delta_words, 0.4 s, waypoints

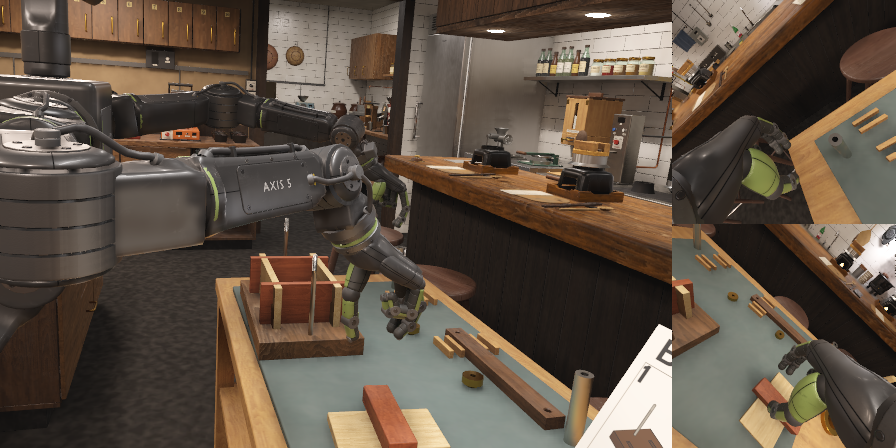R 69 286 678, -6 100 4, 89 3 45, 48, tips 15 16 124, 24 78 125, 6 78 125, -10 40 66, -21 39 60. L 135 276 1280, 0 100 0, -96 0 -29, 36, tips 15 -21 125, 24 -72 125, 6 -73 125, -10 -40 66, -21 -39 59. Base. Camera 422, 2 22 98, 100 -7 0

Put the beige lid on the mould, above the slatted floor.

R right 18 down 51 near 47 tipnear 2 cw 17 tipright 3 open 1t500499500i500500500m500500500r500500500l499500500 L right 0 open 1t500500500i500499500r500500500l500500500 B500500500
